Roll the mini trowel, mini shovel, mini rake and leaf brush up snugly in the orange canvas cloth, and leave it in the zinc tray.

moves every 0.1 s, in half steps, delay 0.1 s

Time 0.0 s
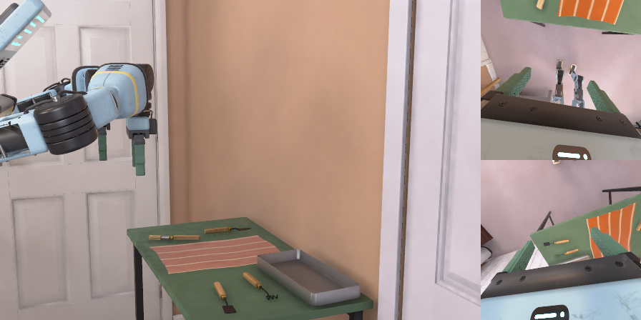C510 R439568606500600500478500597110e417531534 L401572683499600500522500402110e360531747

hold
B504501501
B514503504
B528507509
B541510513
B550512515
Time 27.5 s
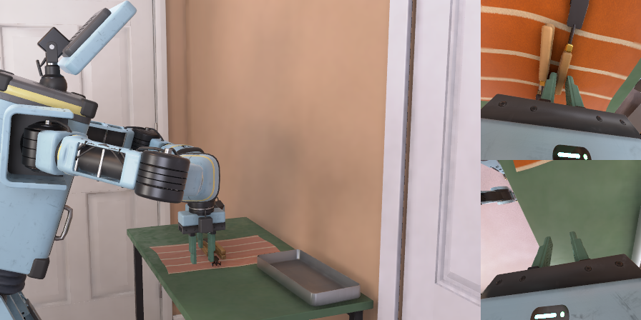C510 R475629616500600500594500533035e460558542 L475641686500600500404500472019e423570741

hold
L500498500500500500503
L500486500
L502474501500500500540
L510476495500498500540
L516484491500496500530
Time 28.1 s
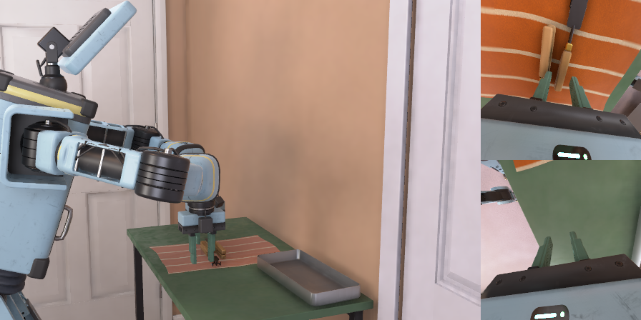C510 R475629616500600500594500533035e460558542 L475638686500600500404500472043e423568742

L521494488500496500500
L521502488500496500500
L513520492
L505534498
L500538500
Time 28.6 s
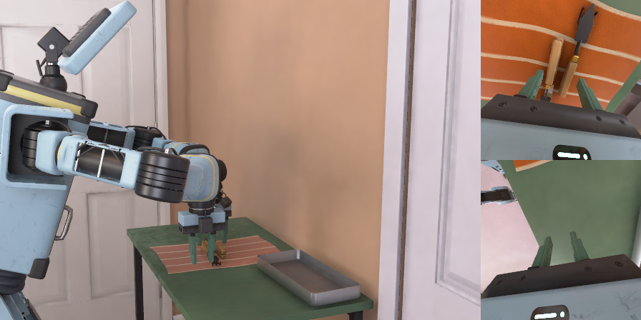C510 R475629616500600500594500533035e460558542 L480639684499600500405499469066e425568737

L500532500
L500520500
L500506500500500500460
L499500496
L500500494
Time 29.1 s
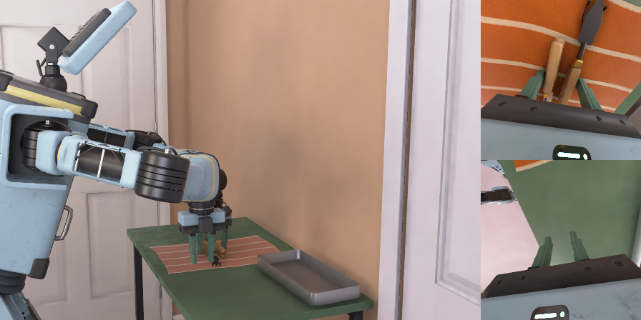C510 R475629616500600500594500533035e460558542 L480645684499600500405499469056e425572735

L502500494
hold
L500500500
L499500502500500500508
hold
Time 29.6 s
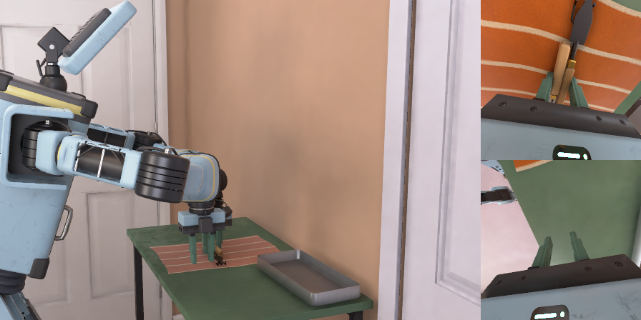C510 R475629616500600500594500533035e460558542 L480645683499600500405499469030e425572734

L500500500
hold
L500498500
L500482500e503484503
R497500503 L497462501e503474510
R490502516 L485450505e498470525
R480506531 L464448511
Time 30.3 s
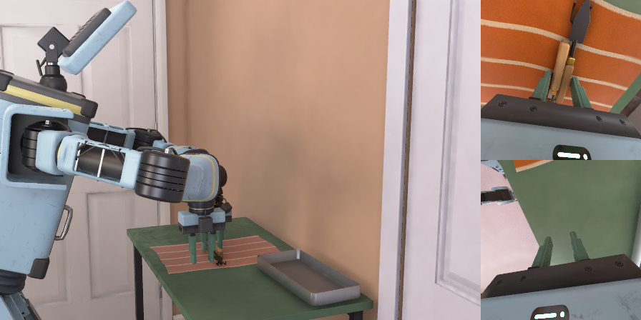C510 R475629616500600500594500533035e460558542 L480641683500600500405500469038e425569736

R467508556 L434466523
R456510576 L408488531
R448514588 L394500535500500500500
R445514591e531518592 L392500534500500500497
R446516587e524518593 L397504534
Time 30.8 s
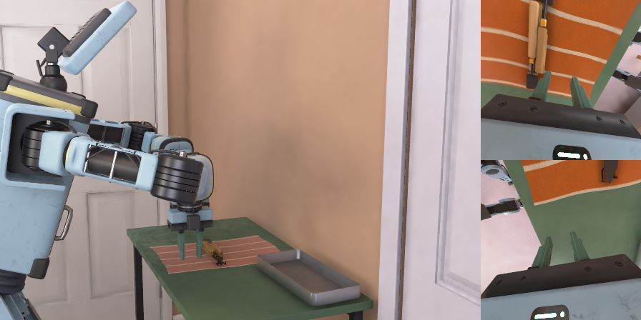C510 R466631633500600500594500533035e467562557 L460633689500600500405500469038e417566753

R454520577e516522586 L406510531
R471528551 L436524520
R488532523 L469532508
R498520506 L491520501e497504501
R500508500
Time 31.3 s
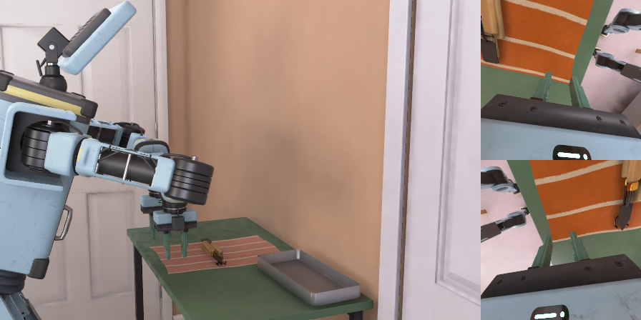C510 R455638650500600500594500533035e471568576 L440638696500600500405500469035e406568765

hold
hold
hold
hold
R500502500 L500502500
R498514499 L500516500
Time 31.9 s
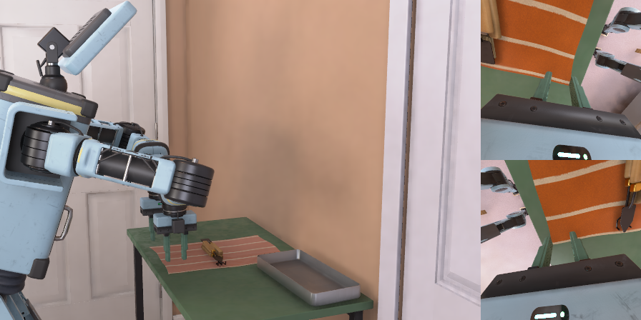C510 R455639650500600500594500533035e471568576 L440638696500600500405500469035e407568765

R498528499 L502530501
R500534500 L502538501
R500530500 L502536501
R500522500 L502524501
R500512500 L502514501
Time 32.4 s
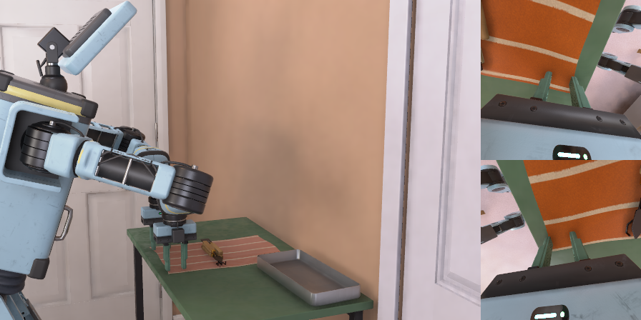C510 R455646650500600500594500533035e470572576 L440646696500600500405500469036e406572763

L500514500
R500508500 L500510500
hold
R500506500500500500490 L502508501500500500490
R504504501500500500490 L504506501500500500490
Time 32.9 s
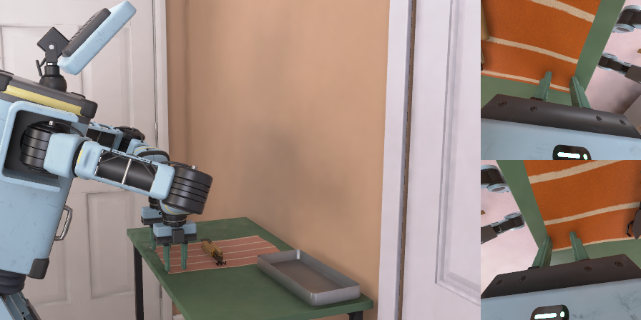C510 R455646650500600500594500533033e470572576 L440646696499600500405499469036e406572763

R508504503501500498490 L508506503500500500490
R512504502 L509506503500500500490
R512504502500500500490 L509506503500500500490
R510504501 L509506503500500500493
R509504503500500500494 L509508505500498500493
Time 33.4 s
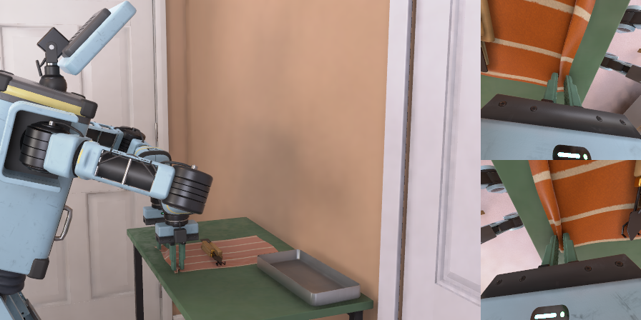C510 R457646650499600500594500533011e470572576 L442646697499600500405499469009e407572763

R511504504501500498494 L509508505
R509504503 L509508505500500500500
L505508504500500500495
L503508503
R504504499
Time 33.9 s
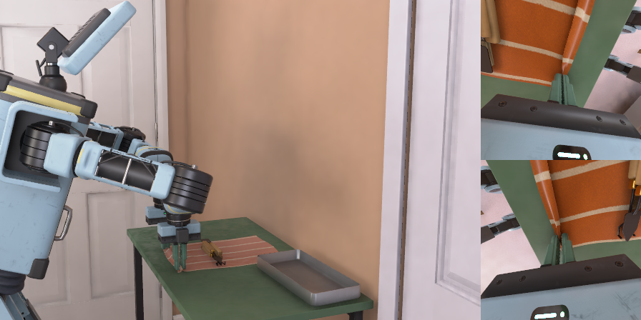C510 R458646651500600500594500534006e470572577 L443646697499600500405499469002e407572763

hold
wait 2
R509488503 L509488505
R519470507 L520468509
R528450510 L532448511
R535440510 L540438514
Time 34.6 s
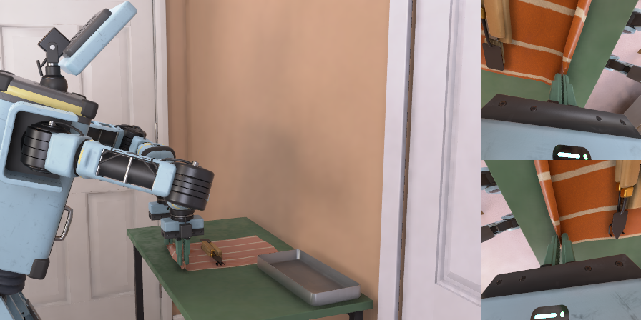C510 R461641652500600500594500534006e471570577 L446641698499600500405499469002e407570763

R545444516 L549442517
R553452519 L560454521
R558462521 L569464522e517474487
R564468523 L570472523e519476481
R566478523 L572484523
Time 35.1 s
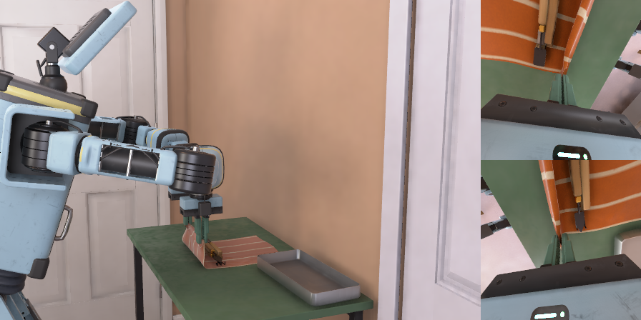C510 R475628657500600500594500533006e473562579 L462628704499600500405499468002e411562761

R568488524 L574500524
R570502525 L570522523
R568514524500500500500 L562540522
R558534521 L545554516
R547548517 L526558509
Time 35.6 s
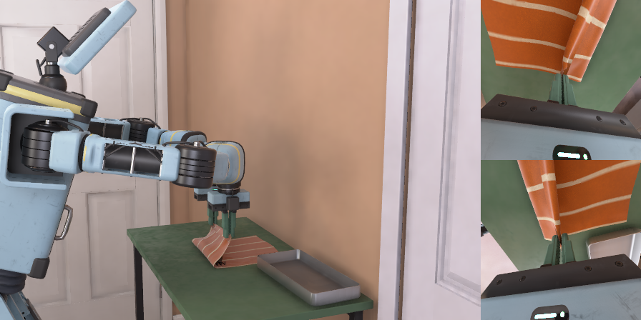C510 R494628663500600500594500533006e473561589 L481632710499600500405499468002e417563753

R530554511 L506552502
R513554505 L492538497
R498544499 L492522497
R489532496500500500508 L496508499500500500515
R491516497 L500500500500500500512
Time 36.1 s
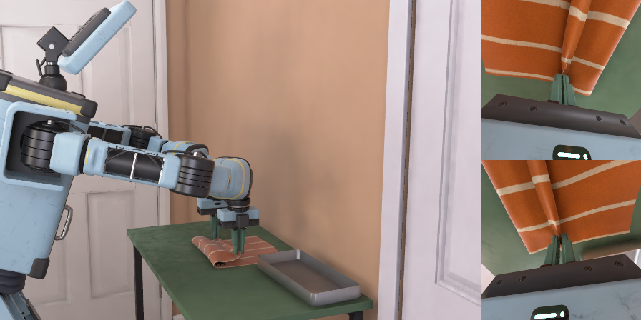C510 R499640665500600500594500534007e471568595 L482642710499600500405499469002e418569749

R496506499 L500500500e501492503
hold
R500498500500500500503 L500498500500500500503
R506484502 L506484502
R513472505500500500505 L513474505500500500508
